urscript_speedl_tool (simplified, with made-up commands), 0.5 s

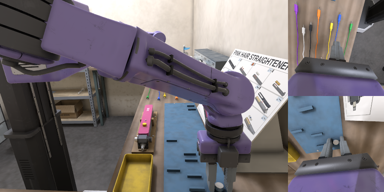R 148 329 333, 0 100 -1, 99 0 -10, 27. L 75 226 1073, -4 94 -34, -99 0 11, 0. Base. Camera 348, -2 32 95, 100 7 0

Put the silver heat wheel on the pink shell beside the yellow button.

right: speedl(in_tool([0.042, -0.028, -0.052, 0.00, 0.00, 0.00]), a=5)
right: rq_move(255)
left: speedl(in_tool([0.000, 0.000, 0.000, 0.00, 0.00, 0.00]), a=5)
left: rq_move(255)
set_base([0.000, 0.000, 0.000])
